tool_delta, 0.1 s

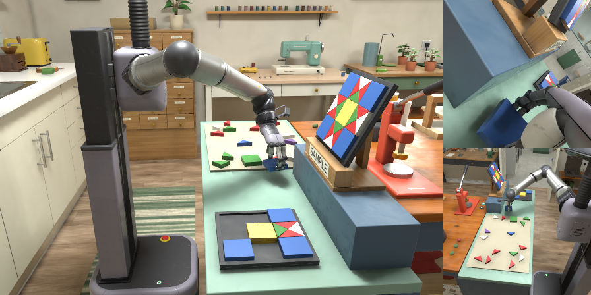R 158 416 962, 0 100 0, 25 0 -97, 53, tips 12 2 105, 20 68 105, 5 68 105, -8 34 48. Base. Camera 1269, 0 36 93, 100 0 0

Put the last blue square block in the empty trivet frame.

R459545478500499504485t501511500i500493499m500495500r500501499 B500500500
